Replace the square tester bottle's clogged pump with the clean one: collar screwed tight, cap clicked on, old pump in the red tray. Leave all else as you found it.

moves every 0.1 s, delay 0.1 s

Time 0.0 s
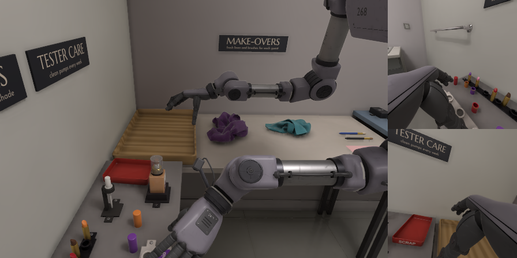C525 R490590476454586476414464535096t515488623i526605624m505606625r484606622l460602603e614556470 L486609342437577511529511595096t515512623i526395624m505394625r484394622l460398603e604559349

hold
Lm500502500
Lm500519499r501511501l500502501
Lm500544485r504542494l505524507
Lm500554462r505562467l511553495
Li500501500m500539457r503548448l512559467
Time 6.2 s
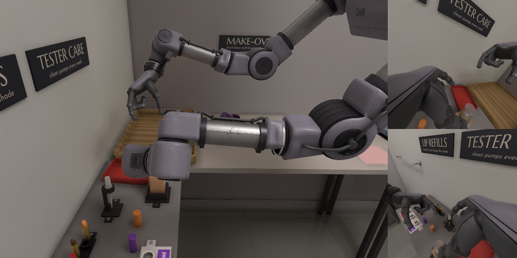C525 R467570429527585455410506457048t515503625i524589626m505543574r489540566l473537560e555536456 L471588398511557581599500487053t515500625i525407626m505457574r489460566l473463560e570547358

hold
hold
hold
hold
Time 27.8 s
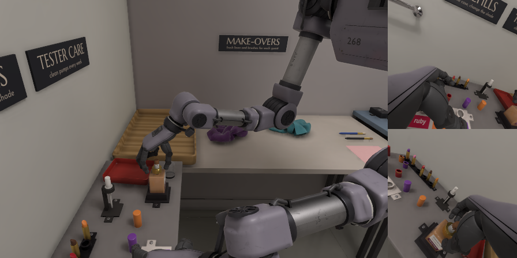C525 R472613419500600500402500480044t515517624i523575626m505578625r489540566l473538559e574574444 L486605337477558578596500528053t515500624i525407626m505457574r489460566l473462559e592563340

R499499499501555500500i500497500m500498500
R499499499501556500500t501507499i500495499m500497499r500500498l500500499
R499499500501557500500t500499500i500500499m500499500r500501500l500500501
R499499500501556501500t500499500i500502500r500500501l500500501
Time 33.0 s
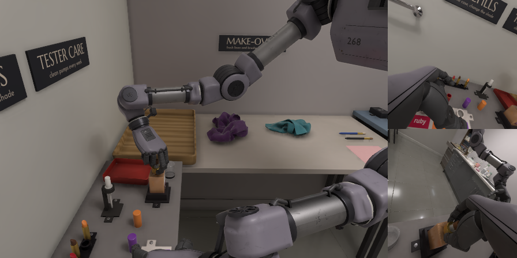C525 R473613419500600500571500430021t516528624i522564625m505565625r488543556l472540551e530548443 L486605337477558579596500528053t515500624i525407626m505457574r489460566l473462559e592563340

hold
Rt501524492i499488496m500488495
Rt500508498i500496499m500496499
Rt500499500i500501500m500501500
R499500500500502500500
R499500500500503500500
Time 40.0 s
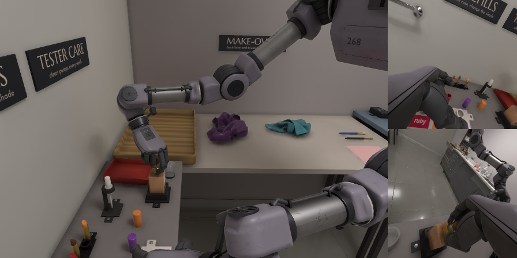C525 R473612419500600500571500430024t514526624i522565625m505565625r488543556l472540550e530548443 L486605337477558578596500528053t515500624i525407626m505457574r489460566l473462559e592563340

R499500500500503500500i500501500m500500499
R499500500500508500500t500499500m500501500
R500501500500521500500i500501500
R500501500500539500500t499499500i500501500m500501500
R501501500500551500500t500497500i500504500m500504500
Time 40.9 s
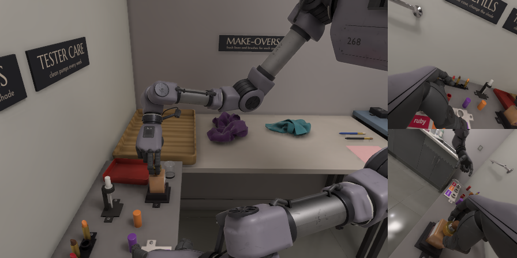C525 R472612419500600501480501402033t515522624i523570626m505570625r488543556l472540550e555568461 L486605337477557579596500528053t515500624i525407626m505457574r489460566l473462559e592563340

R500501499499557501500r500499505l500499504
R500500499500557501500r500499505l500499505
R500500499500557501500r500499505
R499500500501557501500r500499504l500499503
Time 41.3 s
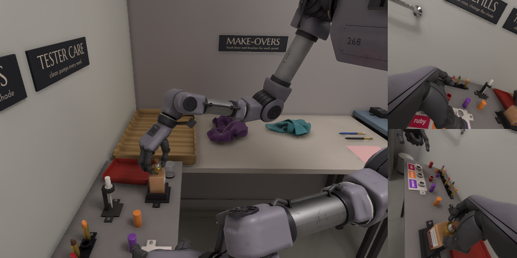C525 R472612419501600500416500446034t515522624i523571626m505571625r489541563l473538557e570574452 L486605337477558579596500528053t515500624i525407626m505457574r489460566l473462559e592563340

R499501500501558500500l500499502
R499500499501556500500
R499500499502557501500
R499500499502557500500
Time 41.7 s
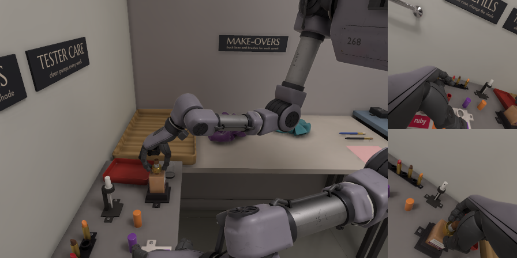C525 R472612419501600499403501523034t515522624i523571626m505571625r489540566l473537560e573573435 L486605337477558578596500528053t515500624i525407626m505457574r489460566l473462559e592563340

R500500499502558500500
R499499500501557500500
R499499500501557500500
R500499500501557499500
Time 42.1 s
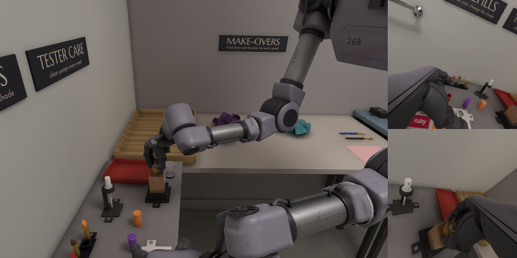C525 R472612419499600499450501587034t515522624i523571626m505571625r489540566l473537560e560565424 L486605337477558578596500528053t515500624i525407626m505457574r489460566l473462559e593563340

R500499500501556499500
R500499501501552499500
R500498501501544499500
R501498501501530499500
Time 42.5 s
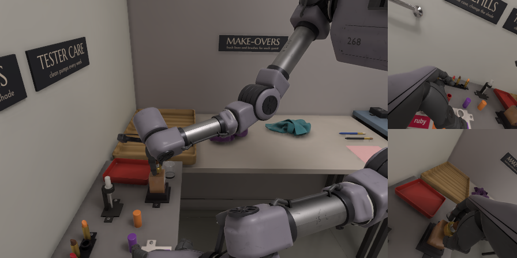C525 R472612419499600499515501599034t515522624i523571626m505571625r489540566l473537560e545554419 L486605336477558578596500528053t515500624i525407626m505457574r489460566l473462559e593563340

R501499500501514499500
R501500500500504499500
hold
hold
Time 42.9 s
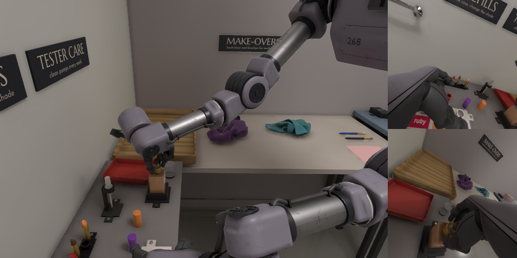C525 R472612419500600500542500591034t515522624i523571626m505571625r489540566l473537560e537547418 L486605337477558578596500528053t515500624i525407626m505457574r489460566l473462559e592563340

R500500500500499500500t500503500i500496500m500496500
R500500500500498500500t500505500i499494500m500495500
R500500500500497500500i499494500m500495500
R500500500500495500500t500499500i499494500m500495500
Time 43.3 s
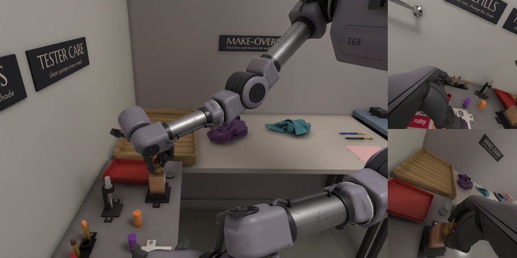C525 R472612419500600500540500592027t515525624i522567626m505567625r489540566l473537560e538547418 L486605337477558578596500528053t515500624i525407626m505457574r489460566l473462559e592563340

R500500500500487500500i499494500m500499500
R500500499500478500500t501505499i500498499m500498499
R500501499500464500500t501513497i500497498m500497498r500500498l500501498
R500501499500453500500t501517496i500495498m500494498r500500497l500500497
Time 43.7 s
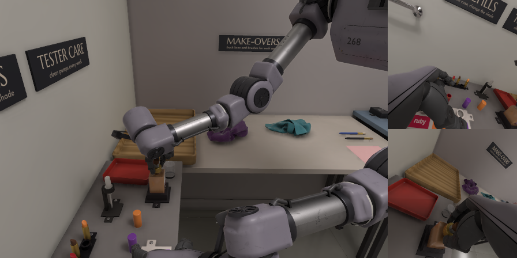C525 R472612419500600500524500597025t515524624i522563626m505565626r489540566l473537560e542552419 L486605337477558579596500528053t515500624i525407626m505457574r489460566l473462559e592563340

R501500500500447500500i499493498m500494498r500500497
R501500500500445500500t501514497r500500497l500500498
R500500500500444500500r500500497l500500498
R500500500500445501500r500500497l500500498
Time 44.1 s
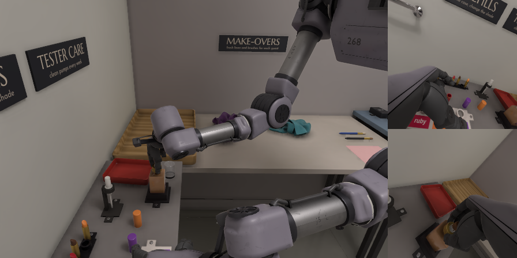C525 R472612419501600500447501585023t515527624i522564625m505565625r489540562l473538556e564567425 L486605337477557579596500528053t515500624i525407626m505457574r489460566l473462559e592563340

R500500501500444501500
R500500501500446501500r500501497l500501498
R500500500500446500500
R500500500499445500500
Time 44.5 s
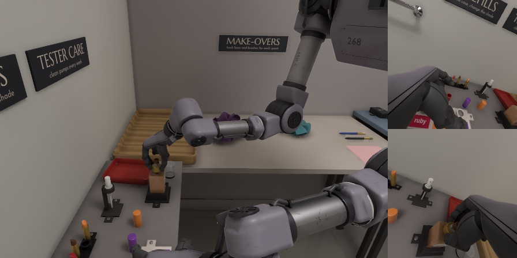C525 R472612419500600501402500522023t515527624i522564625m505565625r488541558l473538554e574574437 L486605336477558579596500528053t515500624i525407626m505457574r489460566l473462559e592563340

R500500500499445500500r500501498l500501498
R500500501499445500500
R500500500499445500500
R499500501499445499500
